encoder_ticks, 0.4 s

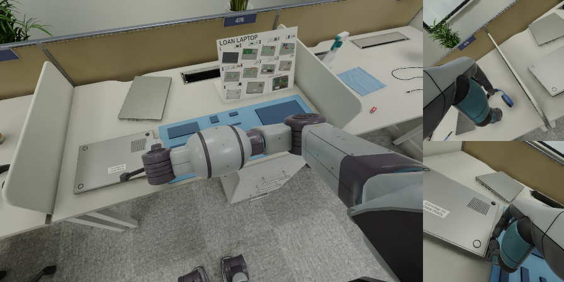R joints 70 25 -87 120 8 -90 94, 533 103 793, 6 12 -99, 100 -4 6, 0, tips 24 44 133, 27 72 136, 9 55 79. L joints 89 114 -75 124 85 -43 15, 460 601 1065, 0 1 -100, -100 -1 0, 20, tips 21 -30 153, 22 -86 154, 9 -54 93. Torso joints 485. Base. Head -17 58. Camera 179 -19 1435, 51 -15 -85, -29 -96 0
2844,2337,1054,3411,2144,1021,3121,0,24,44,133,27,72,136,9,55,79,3056,3349,1197,3456,3011,1559,2223,20,21,-30,153,22,-86,154,9,-54,93,485,0,0,2048,1859,2706

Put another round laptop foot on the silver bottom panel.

2830,2304,1039,3390,2121,1011,3132,0,25,48,131,27,68,134,9,55,79,3056,3350,1197,3455,3012,1559,2222,19,22,-30,153,22,-86,154,9,-54,93,485,0,0,2048,1860,2706
